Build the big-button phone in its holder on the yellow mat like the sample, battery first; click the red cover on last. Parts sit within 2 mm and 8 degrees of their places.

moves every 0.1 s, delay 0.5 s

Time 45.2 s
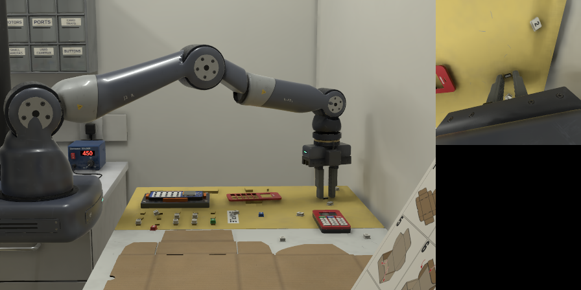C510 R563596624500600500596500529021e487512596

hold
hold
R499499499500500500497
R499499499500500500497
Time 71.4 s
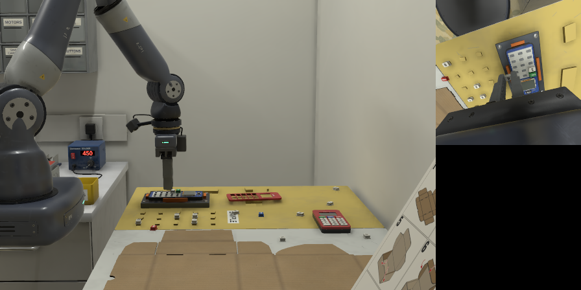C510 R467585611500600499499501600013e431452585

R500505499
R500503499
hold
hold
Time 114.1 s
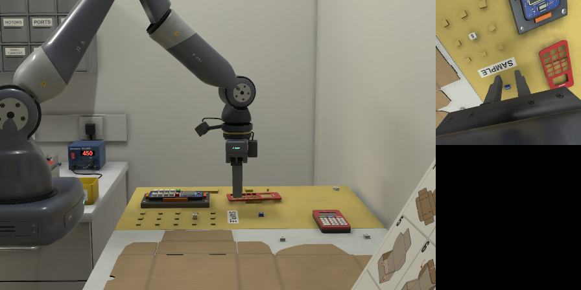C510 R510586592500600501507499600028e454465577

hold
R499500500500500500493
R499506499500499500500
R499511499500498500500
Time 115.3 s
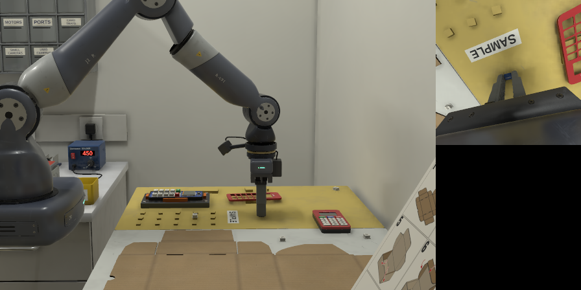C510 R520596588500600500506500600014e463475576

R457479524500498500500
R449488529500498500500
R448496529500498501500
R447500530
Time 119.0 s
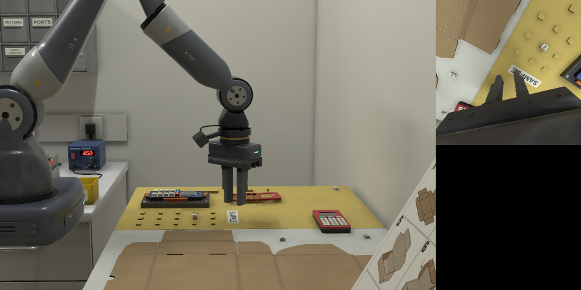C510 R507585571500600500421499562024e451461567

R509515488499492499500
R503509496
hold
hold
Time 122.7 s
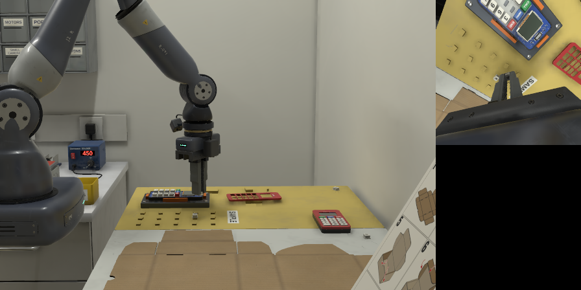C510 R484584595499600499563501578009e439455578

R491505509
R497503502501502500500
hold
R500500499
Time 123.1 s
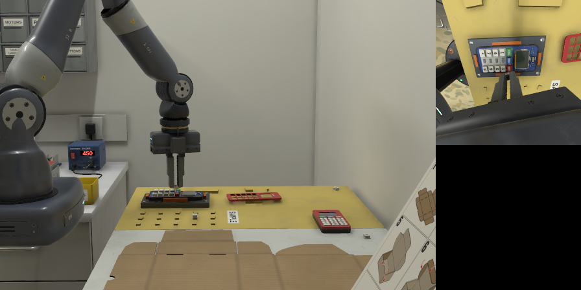C510 R470585611499600499599501517009e433454587

hold
hold
hold
hold
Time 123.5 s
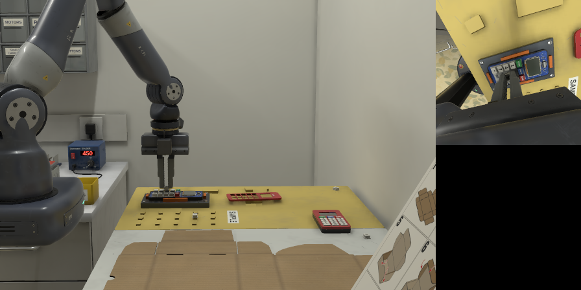C510 R465587617499600499600501500009e432455590

hold
R500500499
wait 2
R500499499
hold
R500501499
R500503499500501500500
R499504499
R499504499
hold
R500501499
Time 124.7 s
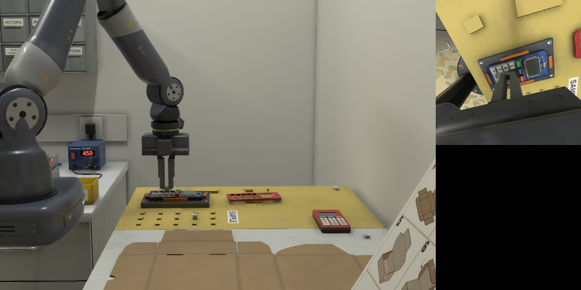C510 R465587616499600500600501500009e432455590

hold
hold
hold
R500499499500500500505
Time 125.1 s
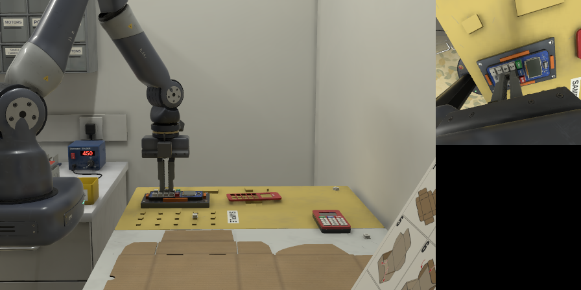C510 R465589616499600499600501499009e433456591

hold
hold
hold
R499497499
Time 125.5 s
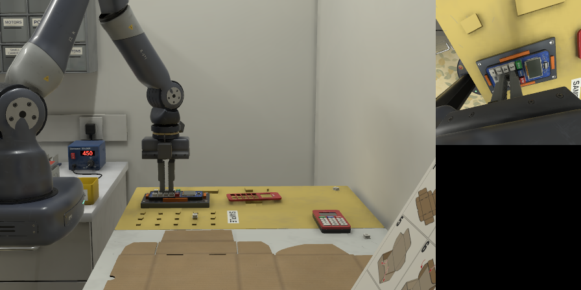C510 R465589616499600499600501499009e433456591

R499494499
R502492494500496500514
R508492484500490500500
R513494474500479500500
R516497470500466500500
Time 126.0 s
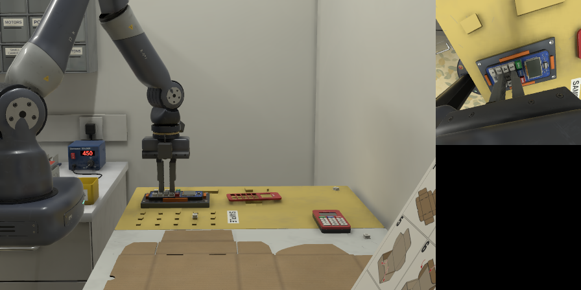C510 R466589616499600499600501499014e433456591

R517499468500458500500
R516499469500457499500
R516500469500457499500
R516501469500456499500
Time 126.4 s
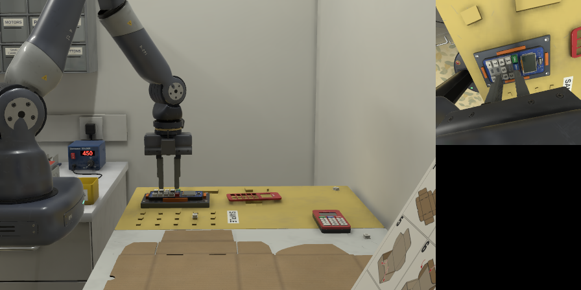C510 R468586612499600499599501510028e432454588

R516502470500456500500
R514504472499457500500
R512507477499465499500
R509511484500479499500
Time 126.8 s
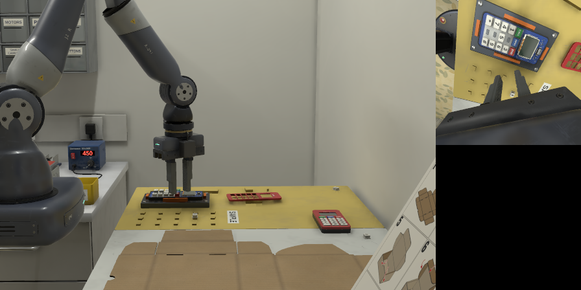C510 R475585599499600500576501565028e435454581

R504510491500491500500
R501505497
hold
hold
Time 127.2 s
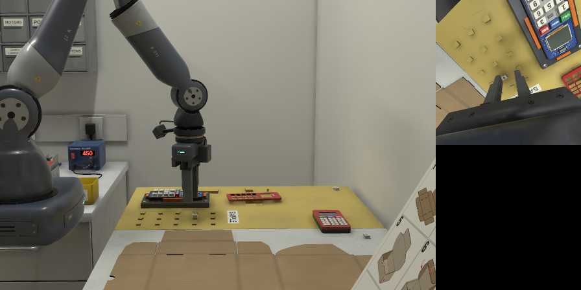C510 R482587586500600500522500598028e440455575

hold
hold
R499506499500496500493
R499512498500492500500
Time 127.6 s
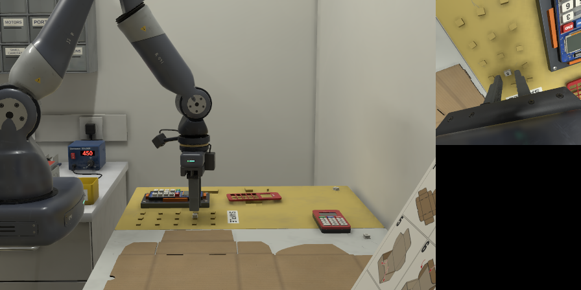C510 R484590583500600500509500600028e444457573

R500511498500494500500
R500506499500498500489
hold
R499501500
hold
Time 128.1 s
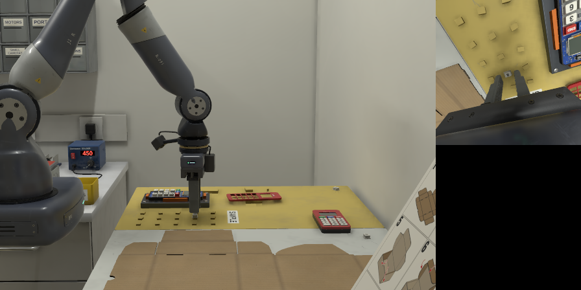C510 R483592583500600500505500600022e445458573

R499501499500500500496
hold
hold
R497488503
R493476508
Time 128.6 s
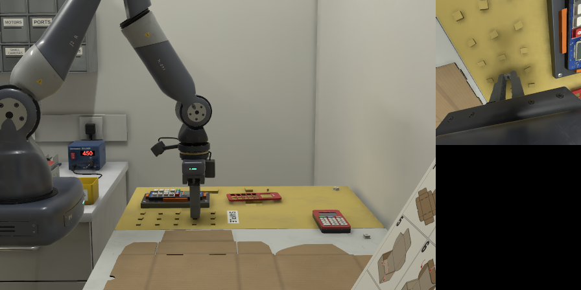C510 R484595583500600500501500600013e447459574

R484475523
R475482538
R470490546
R469496546
R472500543501499500500
R474502538
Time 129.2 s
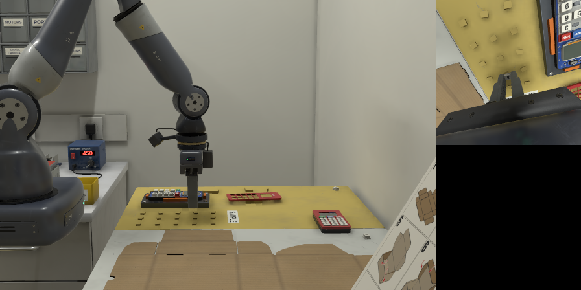C510 R482588586500600500501500600013e443456574

R481505528
R488507517501500501500
R495507508
R498506502
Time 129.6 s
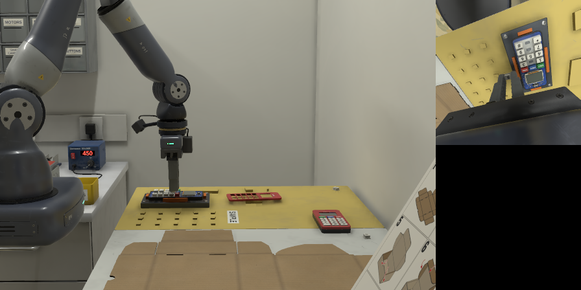C510 R469584605500600499501501600013e433453582

R500504499
R500503499
hold
hold
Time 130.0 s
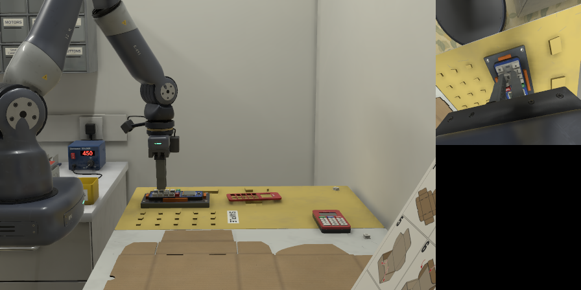C510 R462587616500600500500500600013e430454590

hold
R500500499500500500510
R500500499500500500504
hold
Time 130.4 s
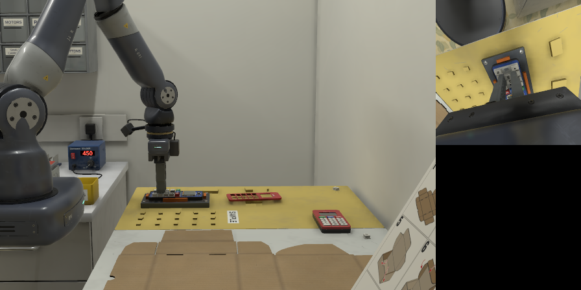C510 R462589616499600500500500600013e431455591

hold
R499497499
R499494499
R506492494500500500511
R519492487
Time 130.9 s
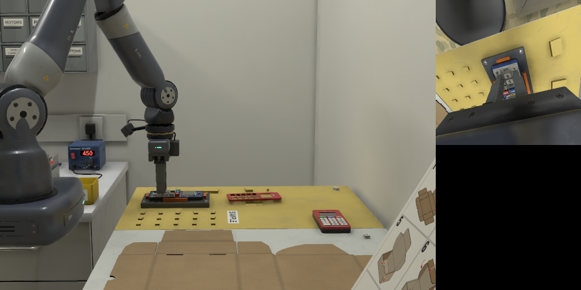C510 R462589617499600500500500600018e431455591

R532494479500500499500
R544496471
R550498467500499498500
R552499466
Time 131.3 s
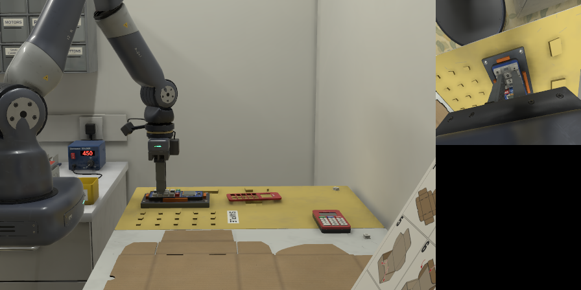C510 R462588616500600500500500600017e431454591

R553500465499499498500
R551500466
R552499466500499498500
R553499466500499498500
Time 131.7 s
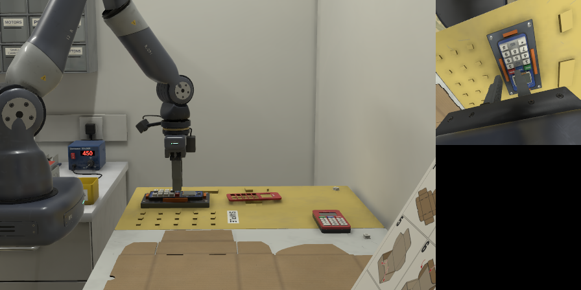C510 R475585608500600500500500600028e436455585

R551499466
R550499467499500498500
R552499466
R552499467500499498500
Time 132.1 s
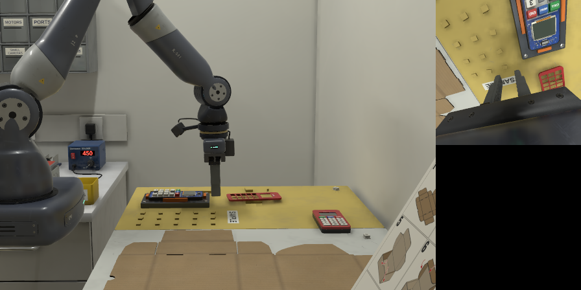C510 R498585594502600500499500600028e446460578

R551499467500499498500
R551499467499499498500
R550499467499499498500
R552499467
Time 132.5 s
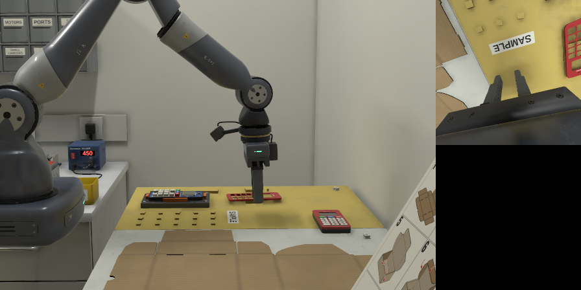C510 R521585579504600500498500600028e458468570

R549501468500500498500
R543505473500500497500
R533509480
R519513488
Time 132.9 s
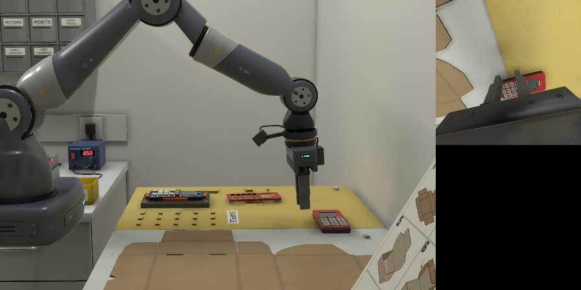C510 R544585565505600500497500600028e469481563

R508511495
R502505498
hold
hold
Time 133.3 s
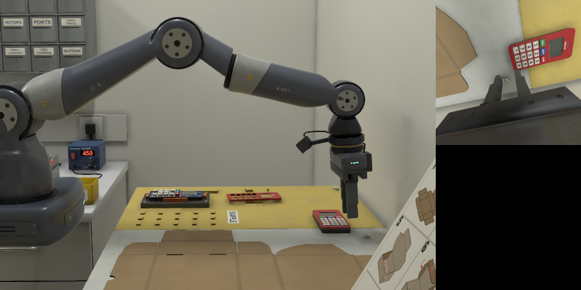C510 R565587551507600500496500600028e480502556

hold
hold
hold
R499499501
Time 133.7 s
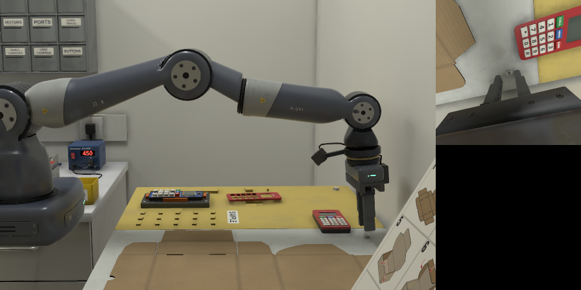C510 R570592548508600500496501600028e483514554

hold
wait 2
R499503501500498500493
R499508501499497500500
R499509501
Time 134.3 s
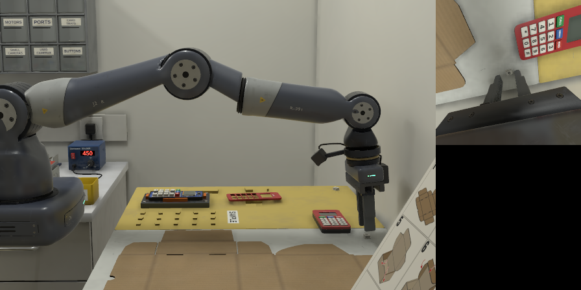C510 R570592548508600500496501600028e483513554

R499507501500498500500
R499505500
R499503500500500500489
R499501500
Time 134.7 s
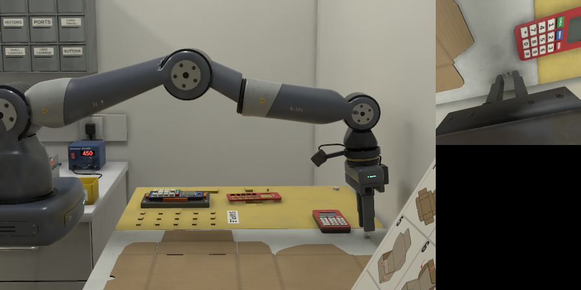C510 R570593549508600500494501600021e483514554

hold
R499501500
R499501500500500500496
hold
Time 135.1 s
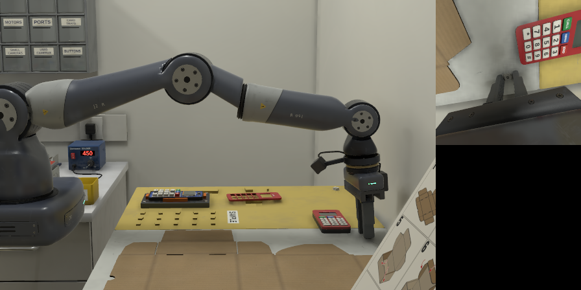C510 R570596549508600499492501600017e483516555

hold
R495484502
R489470506
R477469514
R464481521500501500500
R455487526
R450494529501501501500
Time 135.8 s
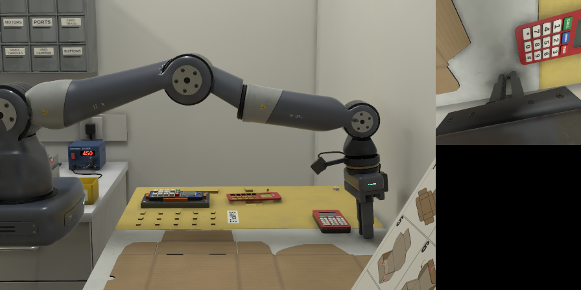C510 R570596549508600499492501600013e483516555

R445499532501501501500
R443501533500501501500
R443501533500501501500
R444501532500502501500
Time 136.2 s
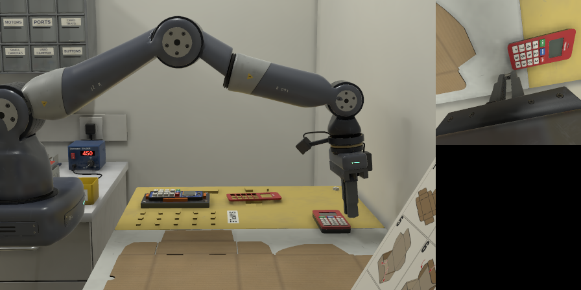C510 R561586555509600499493502600013e477495558

R443500533
R444500533501501501500
R443500534501501501500
R444500532
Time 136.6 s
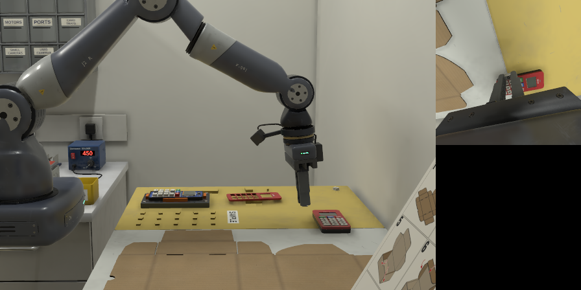C510 R538584568509600499495501600013e464475565

R443500533500501500500
R445500532
R445500533501501501500
R445500533501502501500
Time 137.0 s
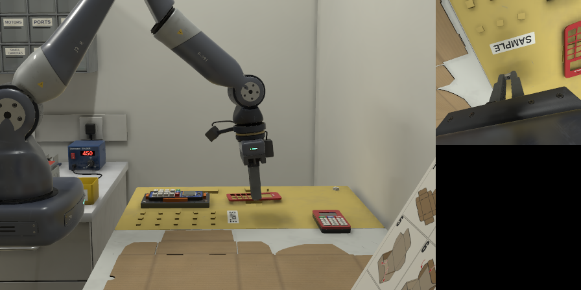C510 R514584583509600499497501600013e452463572

R446500532
R449501530501501501500
R458503525
R471506518
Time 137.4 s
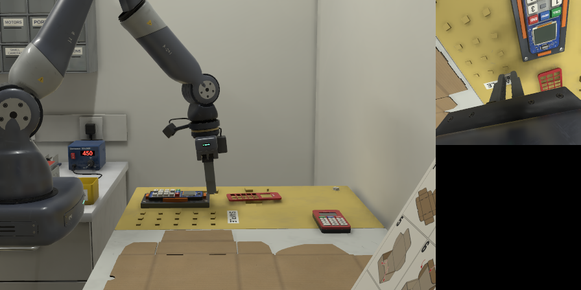C510 R490584597509600498498502600013e440456580

R484507510
R494506504
R499505500
R500504499
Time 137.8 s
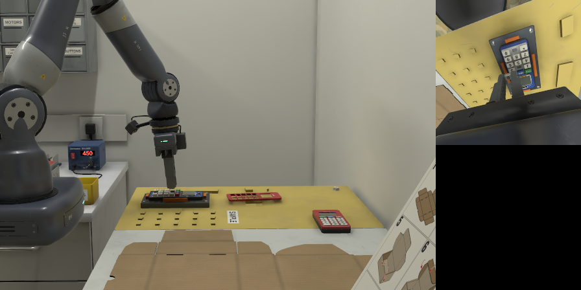C510 R467584611509600499501501600013e428452587

R500503499
hold
hold
hold
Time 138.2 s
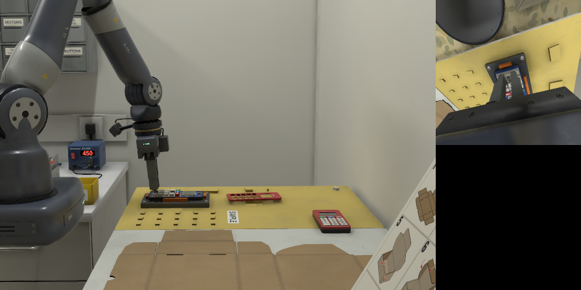C510 R458587617508600499501501600013e426452591

hold
hold
R501500499
hold
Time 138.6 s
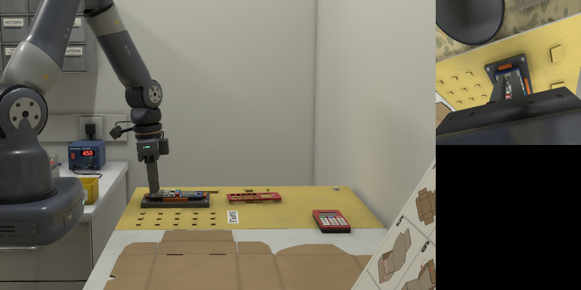C510 R458589617508600499501501600013e427453592

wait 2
R499499499500501500510
R499499499500501500504
hold
R500500499
R500498499
R500494499
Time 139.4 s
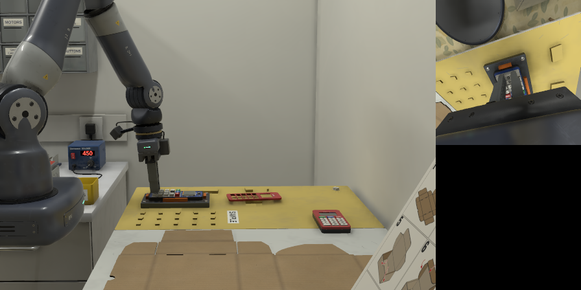C510 R459589617508600499501501600013e427453592

R500488499
R500481499
R499481499
R499489499
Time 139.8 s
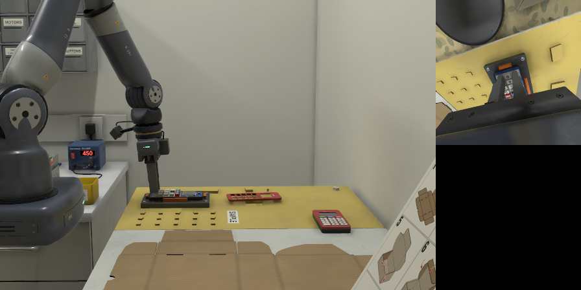C510 R458589616508600499502501600017e427453592

hold
hold
hold
B503502500
